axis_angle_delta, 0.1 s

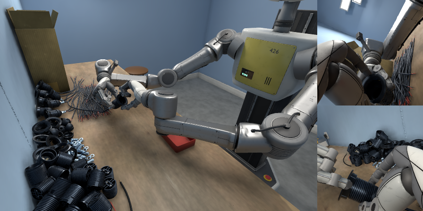R 747 -228 81, -32 76 -56, 86 48 16, 17, tips 15 26 134, 16 71 135, 7 48 68, -11 46 60. L 721 -200 109, 49 -61 -63, 21 78 -59, 34, tips 13 -15 134, 16 -85 136, 7 -47 80, -11 -43 71. Camera 934 392 455, -47 -72 -51, -85 53 4

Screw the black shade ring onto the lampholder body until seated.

right position: 0.0 0.0 0.0; gripper: 0.2; thumb: 0.1 4.0 -1.6; index: 0.7 -3.9 -1.9; middle: 0.0 0.0 0.0; ring: 0.0 -0.1 0.0
left position: 0.0 0.0 0.0; rotation: 0.40 -0.60 -0.70 2.2; gripper: 2.0; thumb: 0.0 -0.6 -0.1; index: 0.1 1.0 -0.2; middle: 0.0 0.0 -0.4; ring: 0.0 0.0 -0.3
